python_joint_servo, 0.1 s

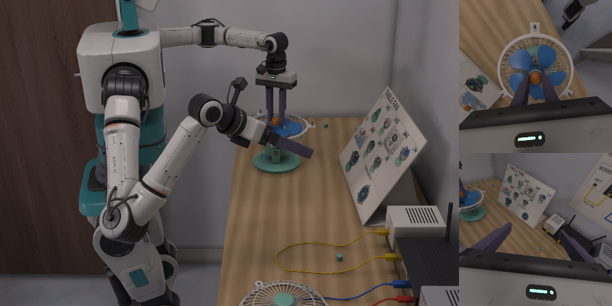R joints -9 47 38 140 -108 80 -4, 432 -326 325, 77 31 -55, 42 -90 8, 128. L joints 80 36 -81 90 -97 93 -74, 503 180 171, -1 -1 -100, -81 59 0, 30. Torso joints 393. Base. Camera 166 -1497 917, 9 89 -45, 99 -13 -5
right.servo_j([-0.156, 0.813, 0.670, 2.446, -1.888, 1.402, -0.069])
right.gripper.move(0.128)
left.servo_j([1.402, 0.636, -1.415, 1.568, -1.691, 1.621, -1.284])
left.gripper.move(0.030)
torso.move(0.393)
base.move(0.000, 0.000, 0.000)

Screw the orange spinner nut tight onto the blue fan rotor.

right.servo_j([-0.155, 0.814, 0.669, 2.446, -1.889, 1.402, -0.068])
left.servo_j([1.413, 0.643, -1.432, 1.575, -1.689, 1.610, -1.779])
left.gripper.move(0.017)
